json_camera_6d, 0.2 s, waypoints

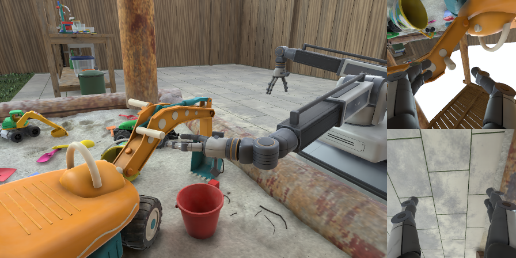R 546 -249 1621, 0 94 35, -91 15 -39, 126, tips 0 -75 146, 12 74 147, -12 74 147. L -44 38 720, -93 -9 36, -37 7 -93, 76, tips 0 47 145, 12 -46 147, -12 -45 146. Camera 601, 0 -94 -35
{"right": {"position": [0.546, -0.249, 1.621], "rotation": [0.420, 0.317, -0.850, -0.908, 0.147, -0.393], "gripper": 0.126, "thumb": [0.000, -0.075, 0.146], "index": [0.012, 0.074, 0.147], "middle": [-0.012, 0.074, 0.147]}, "left": {"position": [-0.044, 0.038, 0.720], "rotation": [-0.062, 0.993, 0.101, -0.367, 0.071, -0.928], "gripper": 0.076, "thumb": [0.000, 0.047, 0.145], "index": [0.012, -0.046, 0.147], "middle": [-0.012, -0.045, 0.146]}}

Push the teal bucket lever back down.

{"right": {"position": [0.547, -0.249, 1.622], "rotation": [0.420, 0.318, -0.850, -0.908, 0.146, -0.394], "gripper": 0.126, "thumb": [0.000, -0.075, 0.146], "index": [0.012, 0.074, 0.147], "middle": [-0.012, 0.074, 0.147]}, "left": {"position": [-0.050, 0.033, 0.701], "rotation": [-0.053, 0.974, 0.218, -0.338, 0.188, -0.922], "gripper": 0.076, "thumb": [0.000, 0.047, 0.145], "index": [0.012, -0.045, 0.146], "middle": [-0.012, -0.045, 0.146]}}
